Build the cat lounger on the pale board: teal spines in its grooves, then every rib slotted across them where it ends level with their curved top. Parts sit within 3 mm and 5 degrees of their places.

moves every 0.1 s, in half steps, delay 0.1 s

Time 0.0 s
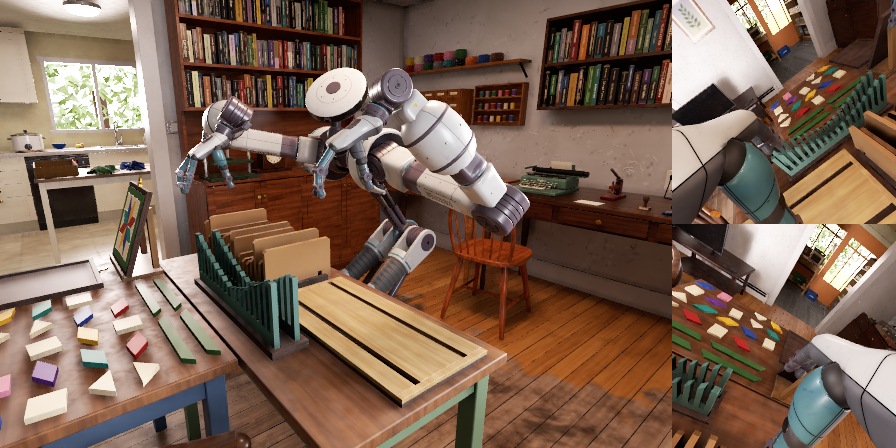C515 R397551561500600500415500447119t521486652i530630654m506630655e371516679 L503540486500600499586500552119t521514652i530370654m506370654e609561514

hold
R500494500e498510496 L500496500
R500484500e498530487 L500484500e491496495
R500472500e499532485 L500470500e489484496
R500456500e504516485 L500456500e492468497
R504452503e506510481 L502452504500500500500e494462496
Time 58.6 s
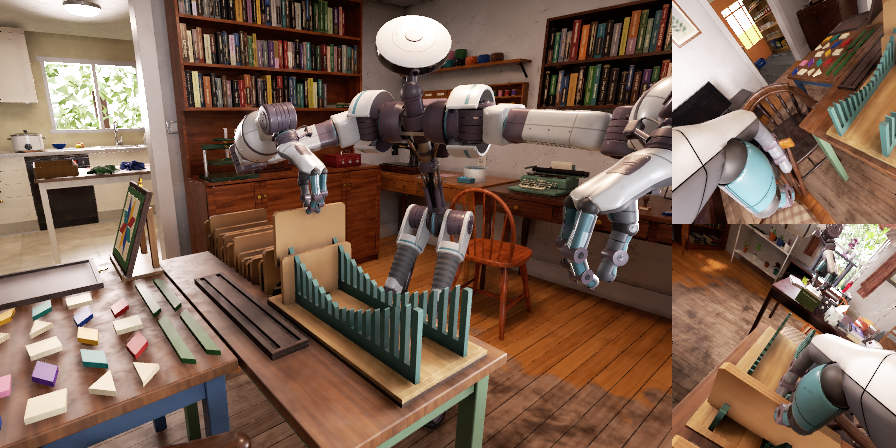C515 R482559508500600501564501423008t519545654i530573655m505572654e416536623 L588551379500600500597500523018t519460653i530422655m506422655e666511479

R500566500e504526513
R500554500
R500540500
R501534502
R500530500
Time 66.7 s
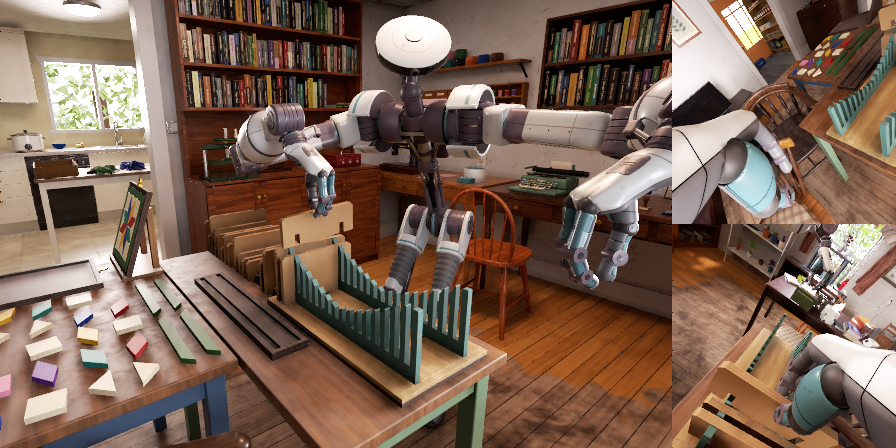C515 R489556498500600501560500420009t520544654i531573655m506574656e417535614 L588551379500600500597500523018t519460653i530422655m506422655e666511479

R566506416t502517495i499492498m500493496e540500409
R567506414e543496412
R566506412e549498414
R565506415t499504499i499499499m501500498e552500416
R565508415t500507499e556498419
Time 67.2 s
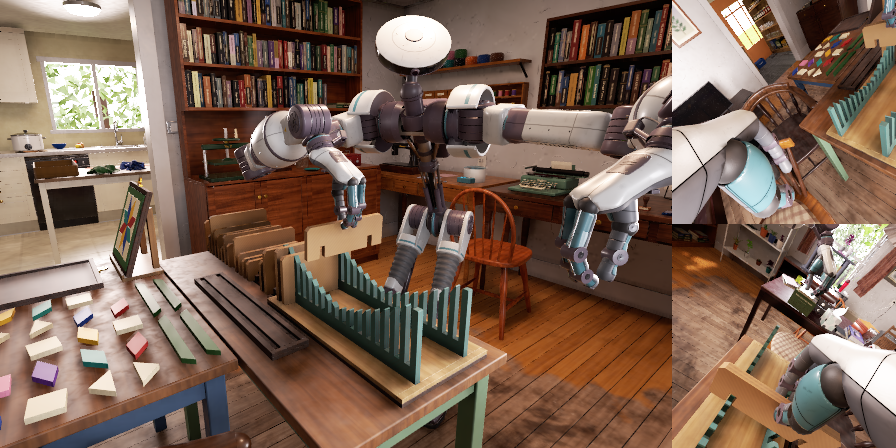C515 R507557475500600501560500420008t520545654i530573655m505573655e429534588 L588551379500600500597500523018t519460653i530422655m506422655e666511479

R565510415t501509497i499498498m501500497e560498422
R562518418t502512496i499496498m501497497e561502430
R558532423t502514495i500494498m500495497e561508439
R547546437t502514495i500491498m500492498e551516455
R532552455
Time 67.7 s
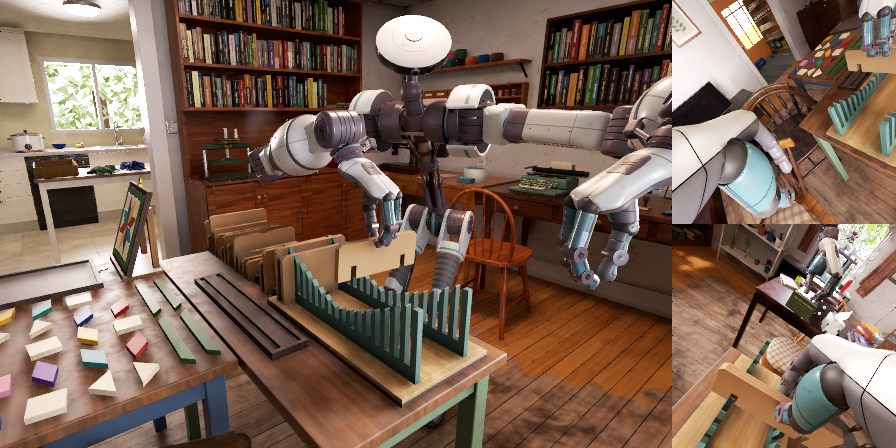C515 R524562453500600501560501420008t520547653i529576655m506576654e446534567 L588551379500600500597500523018t519460653i530422655m506422655e666511479

R514546475
R506534490
R502522499
R500508500
hold
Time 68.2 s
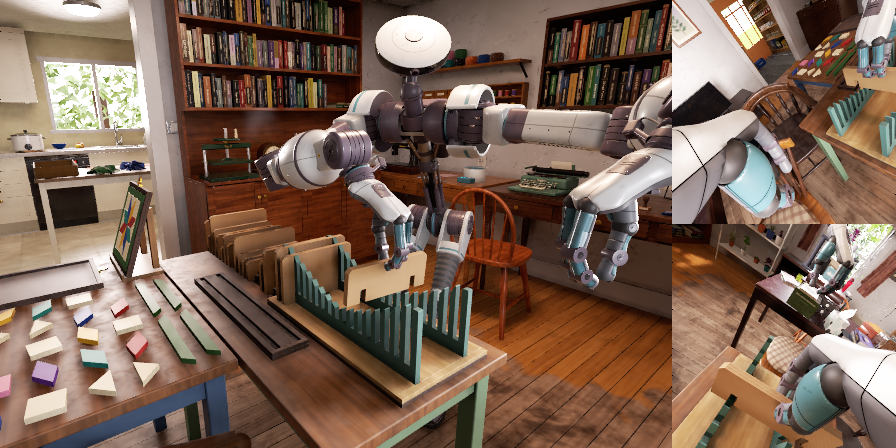C515 R527572448500600500560500420008t520546653i529575655m506574654e452539563 L588551379500600500597500523018t519460653i530422655m506422655e666511479

hold
R496506502496498496500
R495512503493496490500
R495514503496496491500
R498514501
R502516499
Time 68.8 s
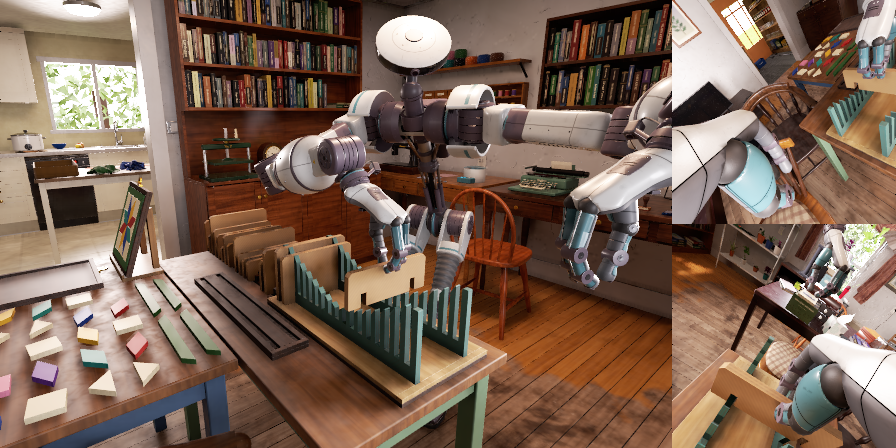C515 R526573449505600497562494422008t520546653i529575655m506574654e450543566 L588551379500600500597500523018t519460653i530422655m506422655e666511479

R503522501
R503524501
R500528500
R498540501
R498550501e502518508
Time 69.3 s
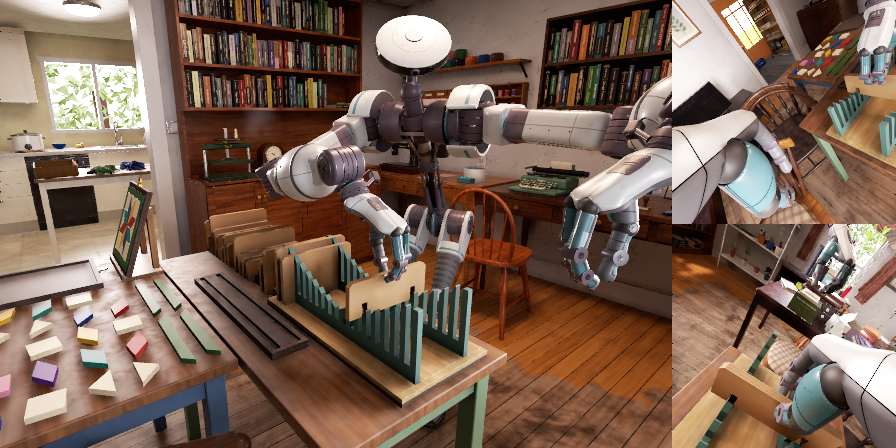C515 R527579449506600497562494422008t520546653i529575655m506574654e451546567 L588551379500600500597500523018t519460653i530422655m506422655e666511479

R498546501
R500536500
R501532502
R500532500
R500532500
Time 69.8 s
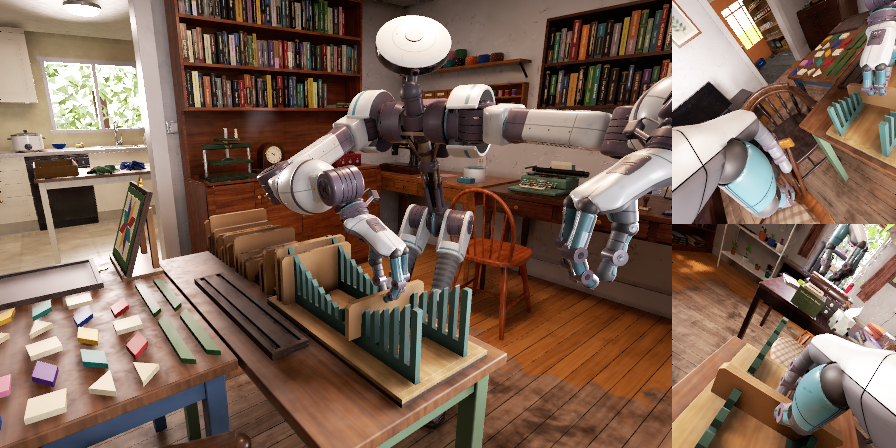C515 R527590449506600497562494422008t520546653i529575655m506574654e452551568 L588551379500600500597500523018t519460653i530422655m506422655e666511479

R500530500
R500518500
hold
Rt499502500i500498500m500498501
Rt500504500i501496499m499497500
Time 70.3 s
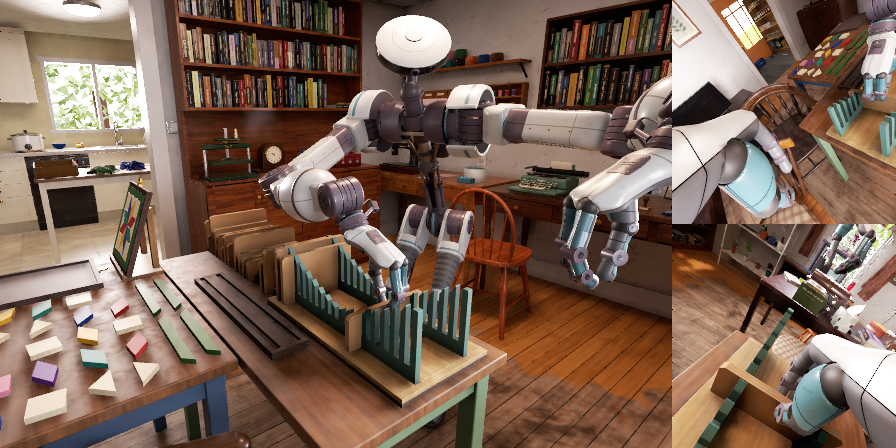C515 R526596449506600497562494422008t520546653i529575655m506574655e453554569 L588551379500600500597500523018t519460653i530422655m506422655e666511479

Rt499495500i501501500m500504500
Rt499492498i500504499m500508499
Rt500495497i499508500m501509499
Rt500495498i498508500m501505499
Rt500499500i499502500m500499500
Rt500501501i500498499
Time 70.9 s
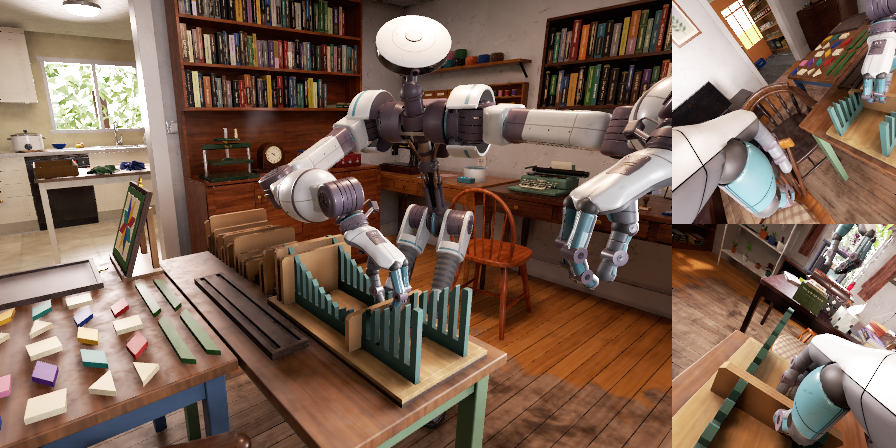C515 R526596449505600497562494422023t519539651i529582655m506583654e453554569 L588551379500600500597500523018t519460653i530422655m506422655e666511479

Ri501496500m499497501
Rt500502501
Rm500499500
hold
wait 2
R500482500
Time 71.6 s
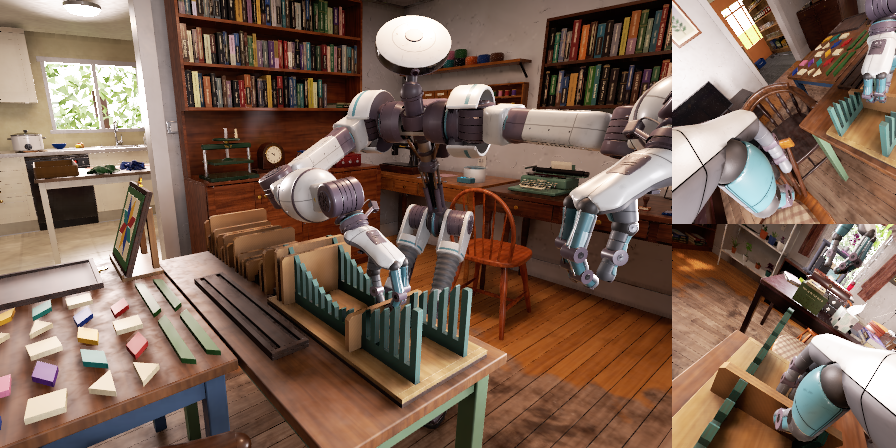C515 R526596449505600497562494422018t519540653i530579655m506579654e453554569 L588551379500600500597500523018t519460653i530422655m506422655e666511479

R499462503
R492440511
R481432525e468466511
R461436548e450468534
R447452569e440480554
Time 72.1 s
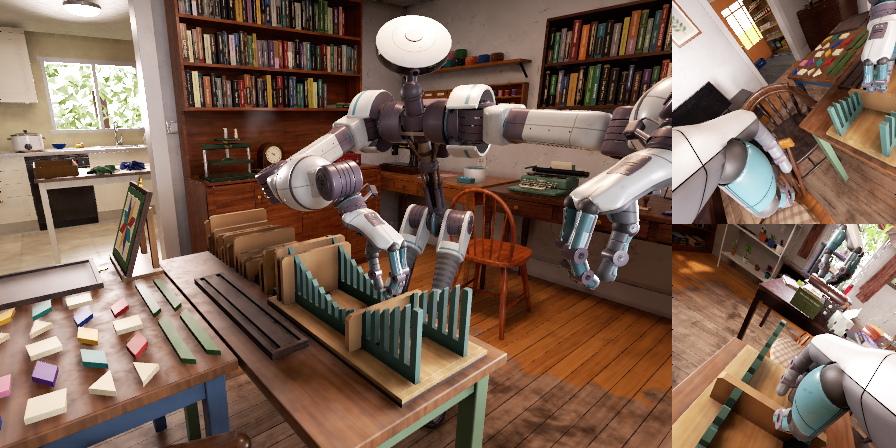C515 R525585451505600496562494422018t519540653i530579655m506579654e449549570 L588551379500600500597500523018t519460653i530422655m506422655e666511479

R437468580
R431480587
R431486590503500501500
R432486589
R432486589504502500500e444486590
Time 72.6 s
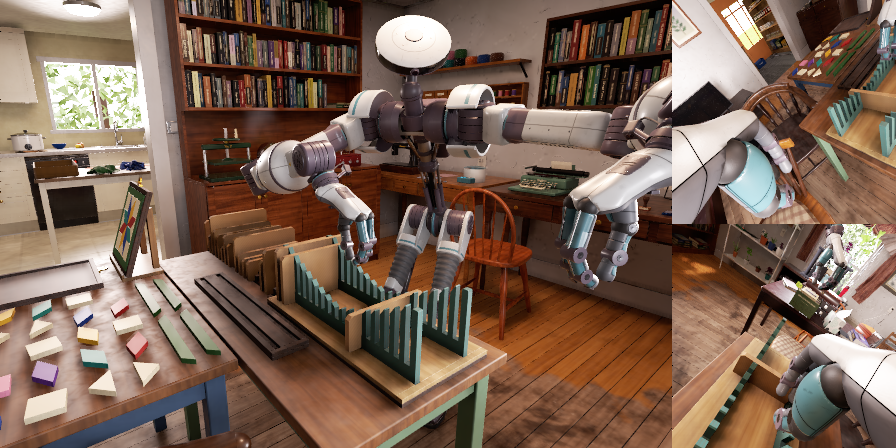C515 R508576473505600496562494422018t519540653i530579655m506579654e433547590 L588551379500600500597500523018t519460653i530422655m506422655e666511479

R431486590
R431486590503500501500
R431488590
R431494590503500501500
R431500590e468480603
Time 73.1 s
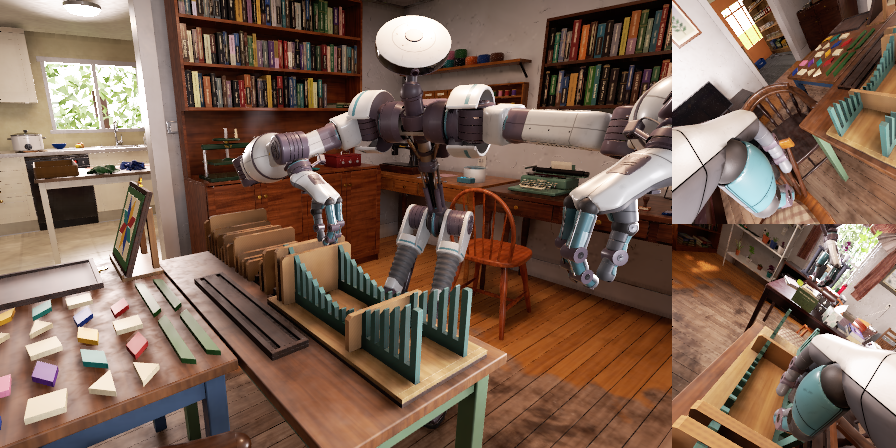C515 R490572497504600497561495421018t519540653i530579655m506579654e420544616 L588551379500600500597500523018t519460653i530422655m506422655e666511479

R431502590504500503500
R431502590
R431504590504500500500
R431504590504500500500
R431506590e492468611
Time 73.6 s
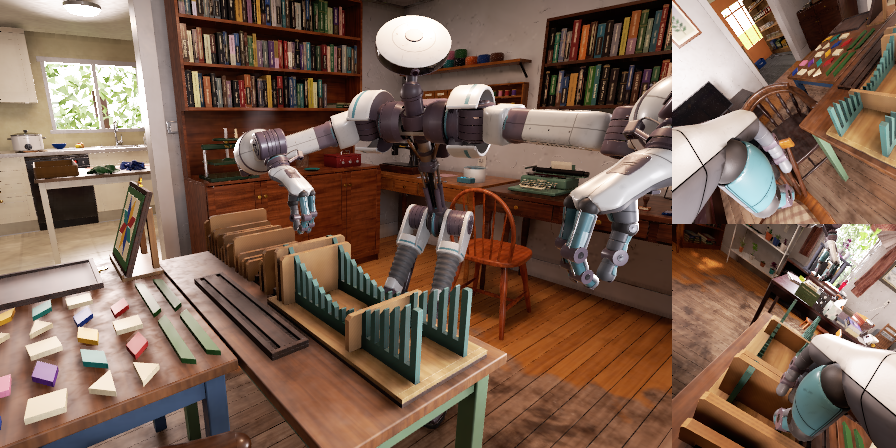C515 R472572521502600498561497421018t519540653i530579655m506579654e413539645 L588551379500600500597500523018t519460653i530422655m506422655e666511479

R431506590503502501500e497462611
R431504590e504462607
R431504590503500501500e509460605
R431504592
R431504590503500501500
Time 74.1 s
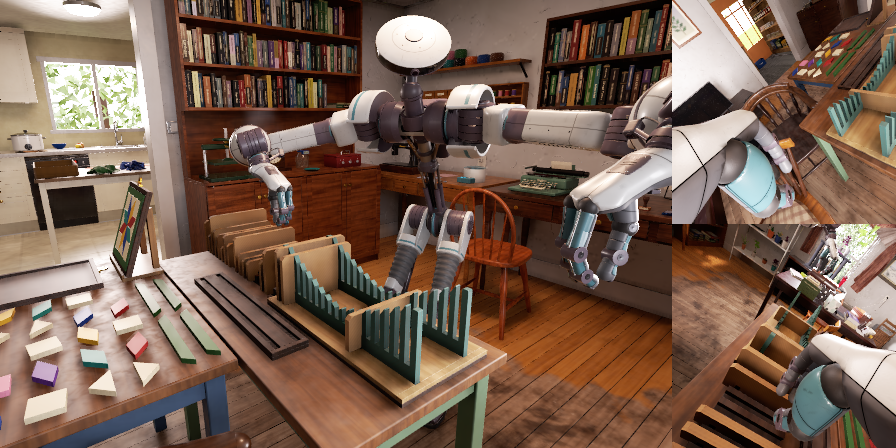C515 R454573545501600499560498420018t519540653i530579655m506579654e414529675 L588551379500600500597500523018t519460653i530422655m506422655e666511479

R432504589
R432506589503500501500
R432508589
R435514585
R444526572501500502500
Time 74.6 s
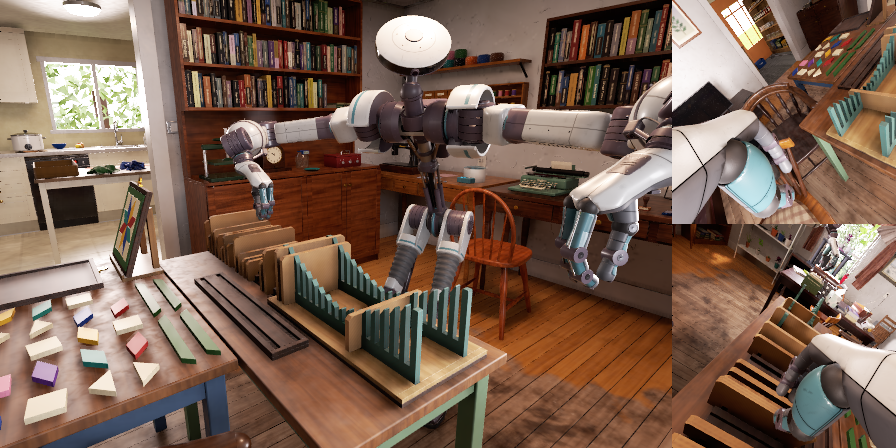C515 R436575570501600500560499420018t519540653i530579655m506579654e421516700 L588551379500600500597500523018t519460653i530422655m506422655e666511479

R456538555
R474540533
R487534515
R497520504
hold
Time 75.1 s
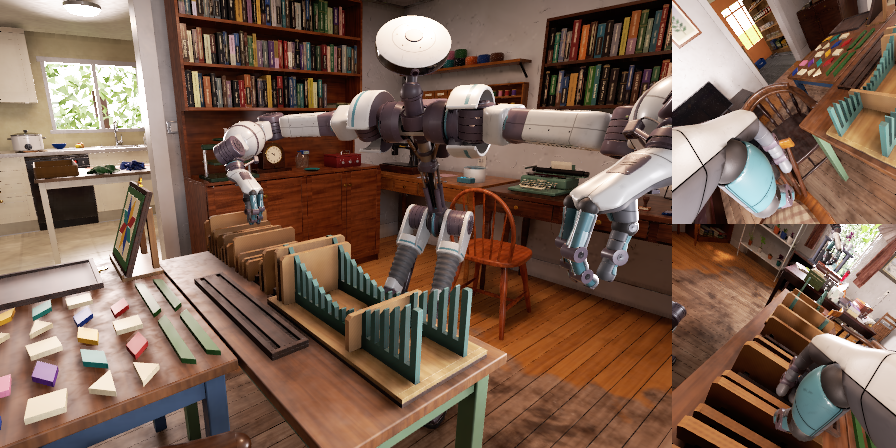C515 R426583582500600500560500420018t519540653i530579655m506579654e425509710 L588551379500600500597500523018t519460653i530422655m506422655e666511479

hold
hold
R499512498
R499524498
R501530497502500499500
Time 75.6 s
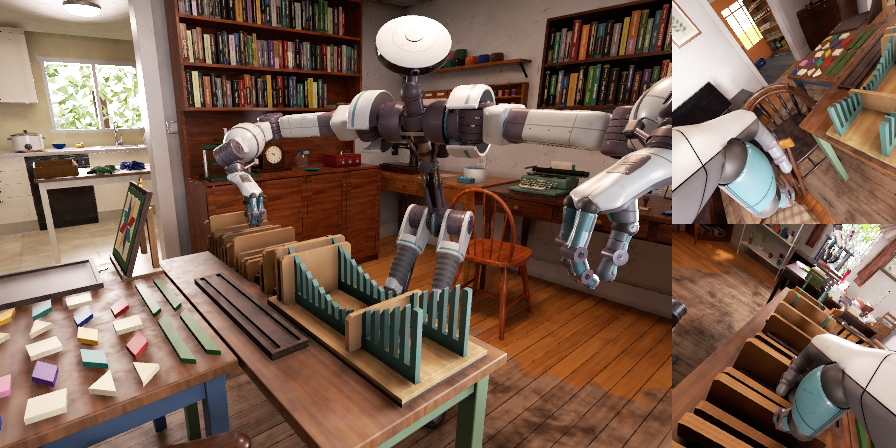C515 R426587582500600500560500420018t519540653i530579655m506579654e425510709 L588551379500600500597500523018t519460653i530422655m506422655e666511479

R499528498
R500526500
R501524502
R501514502
R500504500
